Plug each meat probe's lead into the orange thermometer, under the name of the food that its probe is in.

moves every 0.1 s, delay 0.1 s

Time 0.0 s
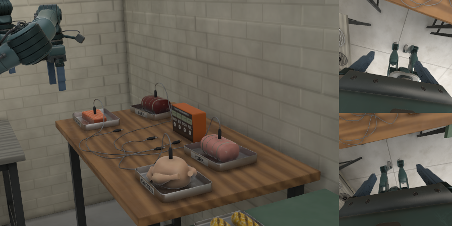C515 R406576610500600500545500411110e411532536 L351570665499600500544500410110e297527716

hold
B503499499
B512497495
B524494491
B535490486
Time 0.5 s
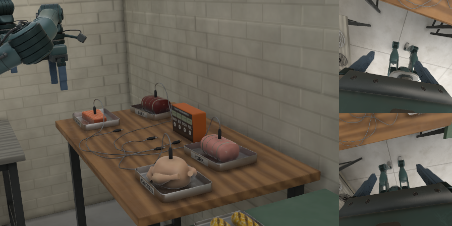C515 R410575609500600500544500410110e415532535 L356570665500600500543500410110e304527717

B545487483
B552485480
B557484477
B560483476
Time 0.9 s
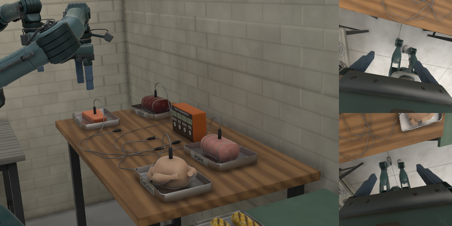C515 R431575607500600500540500408110e429532533 L380570666500600500538500408110e325527720

B561483476
B559484477
B555485478
B548486481
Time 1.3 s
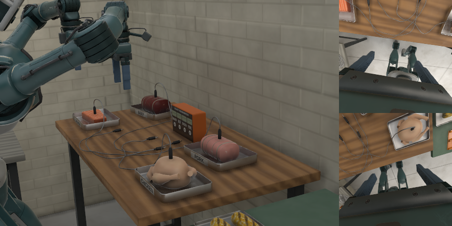C515 R460576603499600500533500405110e452532529 L413570665499600500532500405110e362527723

B540488484
B530491488
B519495492
B508498497
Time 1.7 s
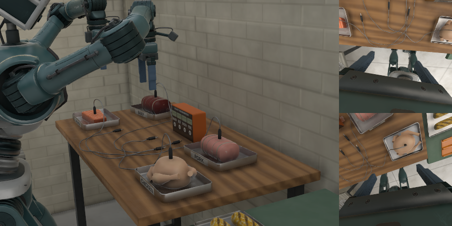C515 R477576599499600500528500404110e467532525 L433570663499600500527501404110e388527723

hold
hold
hold
hold
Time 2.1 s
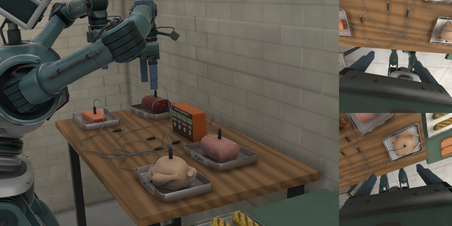C515 R477575599500600500528500404110e469532525 L434570663500600500527500404110e391527723

hold
hold
L506507506500499499460
L514516513501499498460
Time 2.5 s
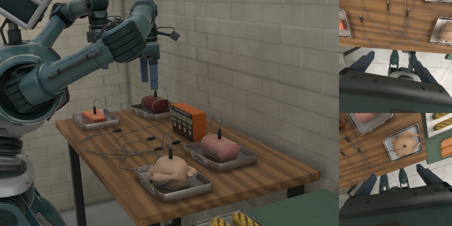C515 R478576599500600500528500404110e469532525 L434570663500600500527500404110e391527723

L520524519501499496460
L524530522502498495460
L526535524502497495460
L526538524502497495460e499517507
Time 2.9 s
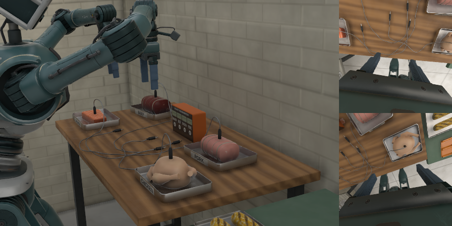C515 R478576599500600500528500404110e469532525 L445584673506600503530501405071e391536727

L525539524502497494460e498515506
L524540523502498494500
L523541521502498494500
L522543519502497494500
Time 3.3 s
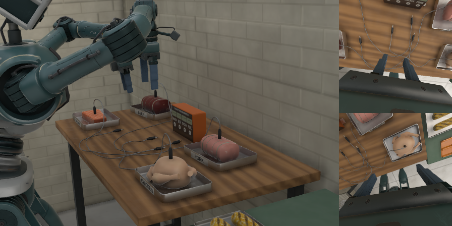C515 R478575599500600500528500404110e469532525 L455602683514599506534501406035e391543729

L520544518502497494500
L518545517502498494500
L517546516502497494500e506514501
L516546515502497494500
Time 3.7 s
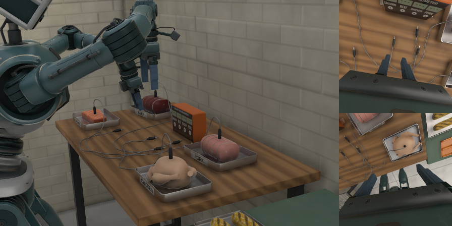C515 R478576599500600500528500404110e469532525 L463622691522597510538501407031e394551730

L513541511502498495500
L510535508501499496500
L507526506
L504516504500499499500
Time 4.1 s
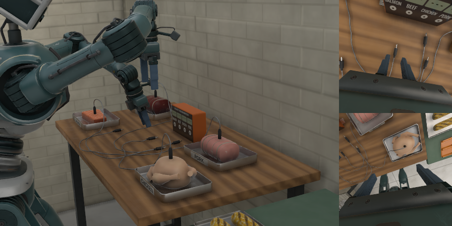C515 R478576599500600500528500404110e469532525 L468637695527596512539500408031e397557730

L502508501
hold
hold
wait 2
L502509501
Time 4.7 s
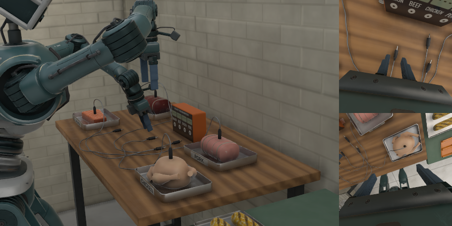C515 R478576599500600500528500404110e469532525 L468640695527596512540500408031e398558730

L505519501
L505522501
L503519501
L502514500
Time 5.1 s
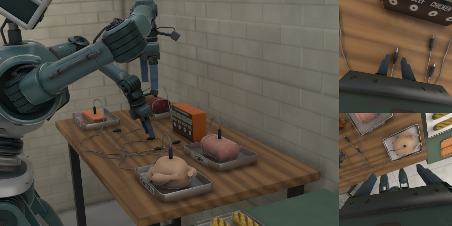C515 R478576599500600500528500404110e469532525 L470647696527596512540500408031e401561729

L501509500
hold
hold
L500502500500501500470
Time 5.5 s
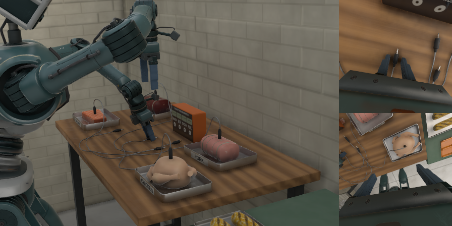C515 R478575599500600500528500404110e469532525 L470650696527596512540500408031e402562728

hold
L500502501500500500500
hold
hold
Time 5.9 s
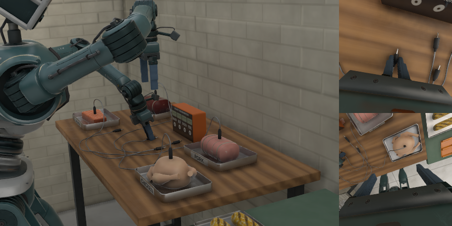C515 R478576599500600500528500404110e469532525 L470650696527595512540500408011e402562728

hold
L500501500e502496499
L502495500
L506488499
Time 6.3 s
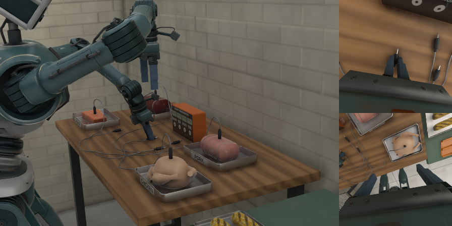C515 R478575599500600500528500404110e469532525 L470650696527596512540500408010e402561728

L513482496
L521481492
L531488488
L536496486500499500500
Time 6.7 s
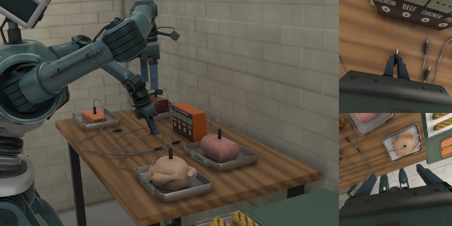C515 R478576599500600500528500404110e469532525 L478643694527595512540500408010e409559725

L534500489
L529500494
L520500499
L513500501
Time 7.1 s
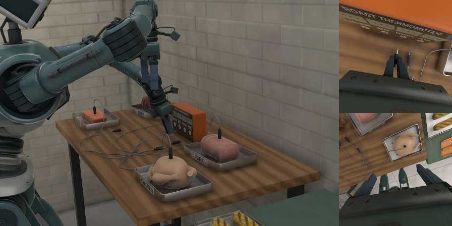C515 R478576599500600500528500404110e469532525 L491643690527596512540500409010e417560719

L506500501
hold
L500500500
hold
L501500501
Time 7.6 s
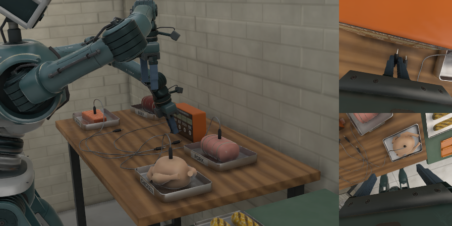C515 R478576599500600500528500404110e469532525 L494643690527595512540500409010e419560718

L504500502
L507500504
L508500504
L508500503
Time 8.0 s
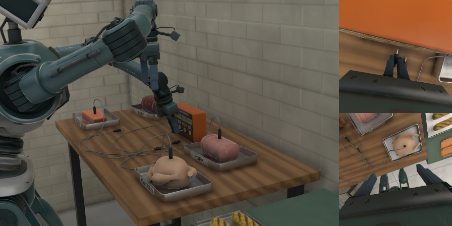C515 R478576599500600500528500404110e469532525 L496643691527595512540500409010e420561717

L509500504
L511500505
L513500506
L513500506
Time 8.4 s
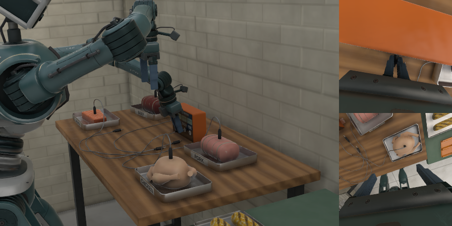C515 R478575599500600500528500404110e469532525 L500642693526596512541500409010e422562715

hold
hold
L504500502
L499500500
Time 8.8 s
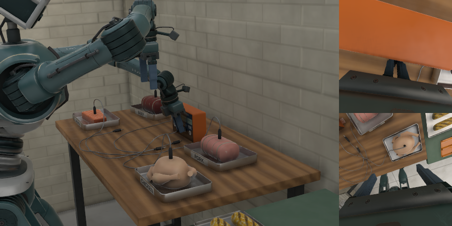C515 R477575598500600500528500404110e469532525 L500642693525596512540500409010e422562715

L498500499
hold
hold
L498500499500500500520
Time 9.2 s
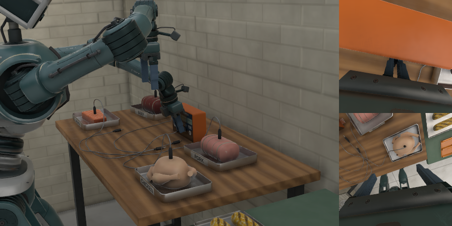C515 R478576599500600500528500404110e469532525 L500643693527595512540500409010e422562715

hold
hold
hold
L500498500
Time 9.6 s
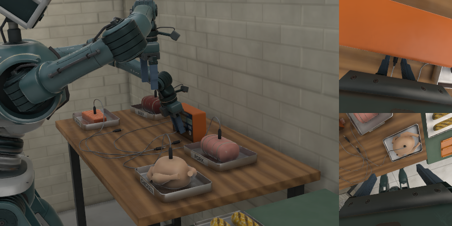C515 R478576599500600500528500404110e469532525 L500643693527595512540500409030e422562715

L498491499
L495483496500499500500
L490479488500495500500e497483501
L487481479500492500500e500484498
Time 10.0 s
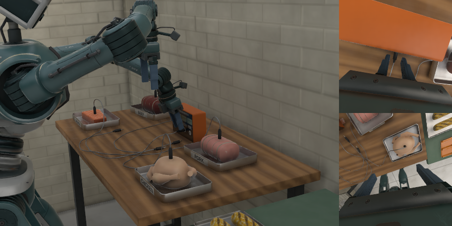C515 R478576599500600500528500404110e469532525 L497636691527595513543500410030e420557716

L488494473500492500500
L491508473499493500500
L493515480499494501500
L496513488500496501500
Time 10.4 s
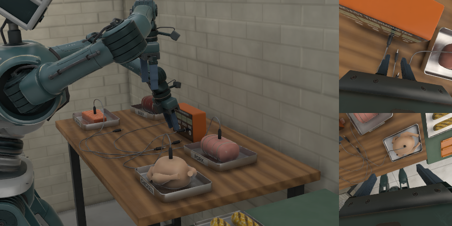C515 R478576599500600500528500404110e469533525 L493637681526595515552500415030e422556714

L498507494
hold
L500500500
hold
L501502501
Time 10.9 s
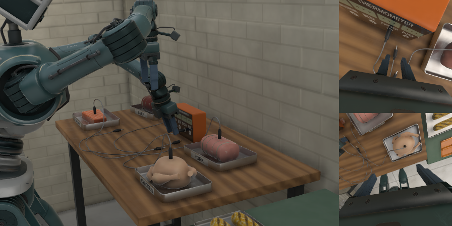C515 R478576599500600500528500404110e469533525 L493639678525596516554500416030e425558712

L502510502
L504519503
L504522503
L503521503
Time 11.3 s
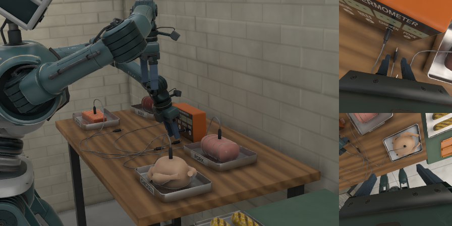C515 R478576599500600500528500404110e469533525 L494645679524596516554500416030e425560712

L502515502
L501509500
L500504500
L500502500500501500469
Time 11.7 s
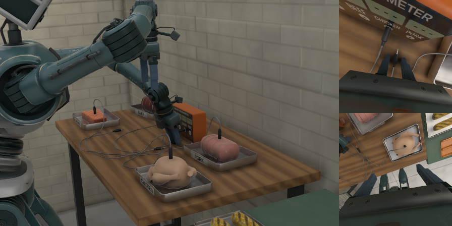C515 R478575599500600500528500404110e469532525 L495650680525596516554500416031e427564711

hold
hold
hold
hold
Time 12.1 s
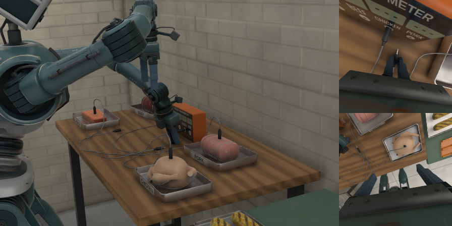C515 R478575599500600500528500404110e469533525 L495650680525596516554500416011e426564711

hold
L500501499
L500495499
L500487499
L500477502500501500500
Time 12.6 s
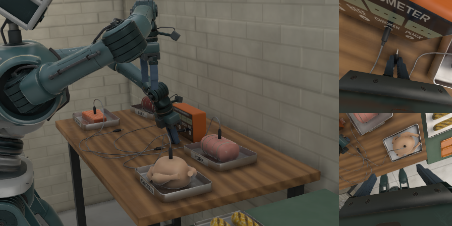C515 R478576599500600500528500404110e469533525 L495648680525596516554500416010e426564711

L498471506500503500500
L494474517500505500500
L490482528500506500500e476486520
L487491536500506500500
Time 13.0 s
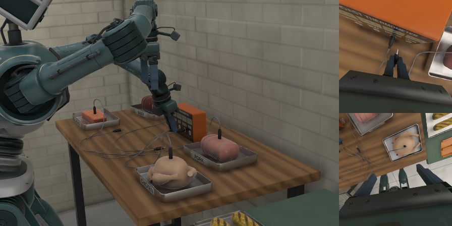C515 R478576599500600500528500404110e469533525 L493638685526596514549500413010e422558715

L487499537500506500500
L493509530500505500500
L500515521500504500500
L504515511
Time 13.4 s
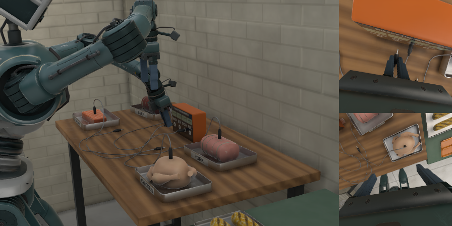C515 R478575599500600500528500404110e469533525 L489640700527596512541499409010e411558723

L504511504
hold
L501501500
hold
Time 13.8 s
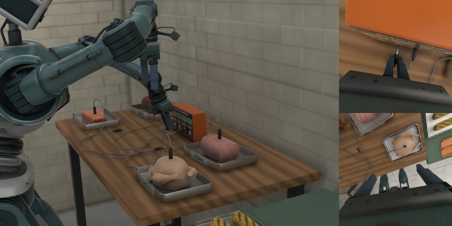C515 R478576599500600500528500404110e469533525 L490643701527595512540500408010e412560723

hold
L503500501
L507500503
L508500503
L508500503
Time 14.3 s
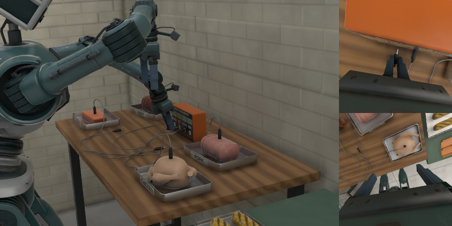C515 R478576599500600500528500404110e469533525 L491643702527595512540500408010e413560722

L510500504
L511500505
L512500505
L513500505
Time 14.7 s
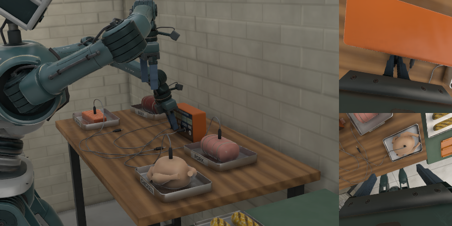C515 R478575599500600500528500404110e469533525 L495642704526596511540500409010e416561720

L510501504
hold
L504501502
L499501500
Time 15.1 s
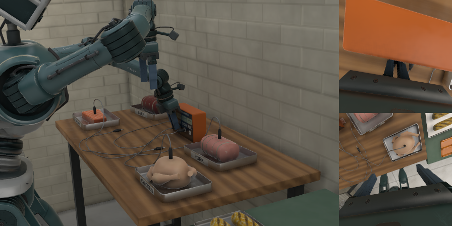C515 R477575598500600500528500404110e469533525 L496642704525596511541500409011e416561720

L498500499
hold
hold
L499500499500500500519
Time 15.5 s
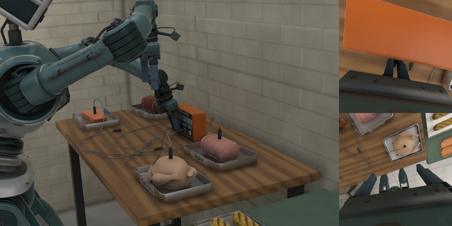C515 R478576599500600500528500404110e469533525 L496643704527595512540500409011e415561721

hold
hold
hold
L499498500
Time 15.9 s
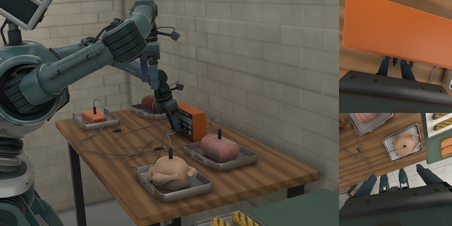C515 R478576599500600500528500404110e469533525 L495643704527595512540500409030e415561721

L497490499
L494482496
L488478485
L484480473500501500500
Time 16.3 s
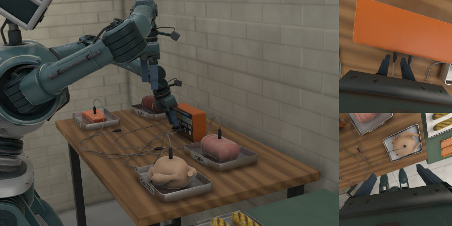C515 R478576599500600500528500404110e469533525 L493637702527595512541500409030e413559722

L482489463e501488498
L480498456500501501500
L480504453500502501500
L480508454500502500500
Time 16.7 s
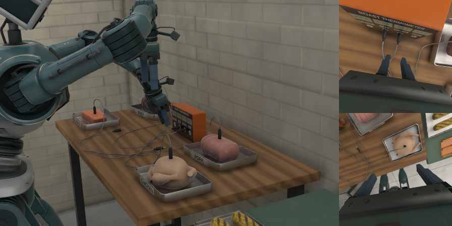C515 R478576599500600500528500404110e469532525 L485633685527595512539500408030e413554721

L482511459
L485512465500501500500
L490510474
L493508483499501501500
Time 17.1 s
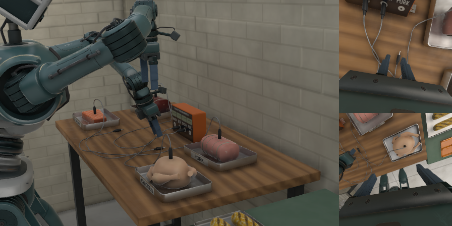C515 R478576599500600500528500404110e469532525 L478638666528595512537500407030e421556716

L496504492
hold
hold
hold
L503511501
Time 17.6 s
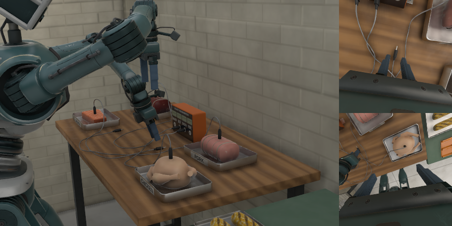C515 R478576599500600500528500404110e469532525 L477639664527596511536500407030e422557715

L505520502500501500500
L504523502
L503520501e506508494
L502514500
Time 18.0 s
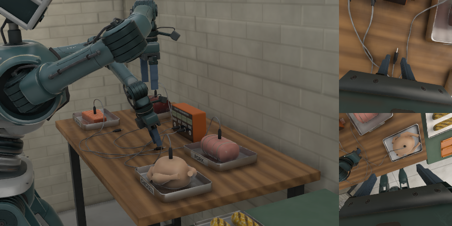C515 R478576599500600500528500404110e469532525 L478646665527596510536500407030e423561714

L501508500
L500504500
hold
L500503500500501500500
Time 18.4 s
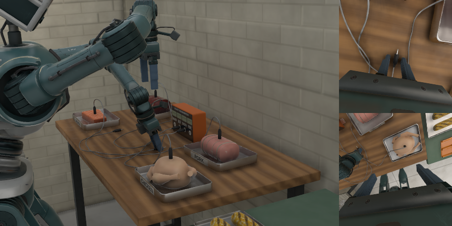C515 R478575599500600500528500404110e469533525 L479650665528596510536500407030e424562713

L500503500500501500470
L500503500500500500500
L500503500
hold
